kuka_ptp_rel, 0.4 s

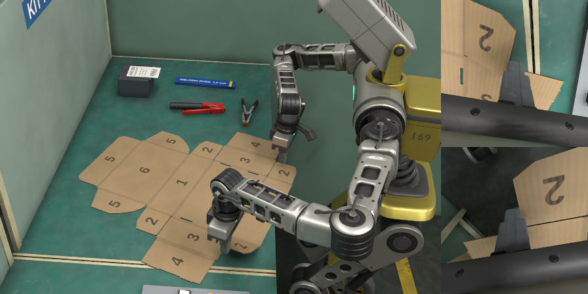R joints 72 24 -92 125 -109 93 -67, 279 -39 9, 0 -1 -100, 21 98 -1, 0. L joints 78 81 -85 109 88 -83 15, 376 392 52, 0 -4 -100, 22 98 -4, 0. Torso joints 349. Base. Camera 237 1261 1028, 14 -78 -60, -98 -20 3

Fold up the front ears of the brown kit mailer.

R: PTP_REL {A1 -0.01, A2 -0.06, A3 -0.01, A4 0.07, A5 -0.02, A6 0.06, A7 0.12}
R: GRIP(1.0)
L: PTP_REL {A1 1.32, A2 -3.18, A3 2.65, A4 8.74, A5 1.22, A6 -3.73, A7 11.98}
